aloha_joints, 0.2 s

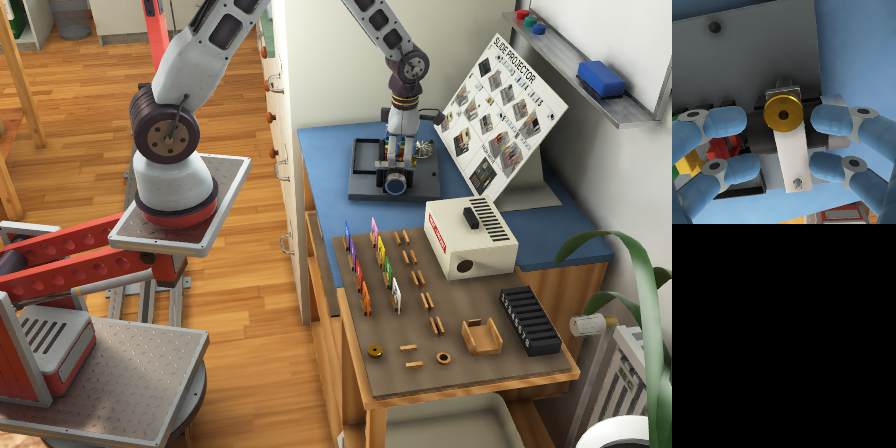R joints -29 33 111 0 35 121, 738 253 91, 1 1 -100, -4 -100 -1, 40, tips 18 -31 131, 18 25 131, -18 25 131, -18 -25 131. Torso joints 412. Base. Camera 821 -1081 924, -14 78 -61, 99 17 -1
[-0.504, 0.582, 1.933, 0.009, 0.616, 2.108, 0.32, 0.018, -0.031, 0.131, 0.018, 0.025, 0.131, -0.018, 0.025, 0.131, -0.018, -0.025, 0.131, 0.412, 0.000, 0.000, 0.000]

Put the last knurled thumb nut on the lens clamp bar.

[-0.504, 0.582, 1.933, 0.009, 0.616, 2.108, 0.30, 0.019, -0.029, 0.131, 0.018, 0.025, 0.131, -0.018, 0.025, 0.131, -0.018, -0.025, 0.131, 0.412, 0.000, 0.000, 0.000]
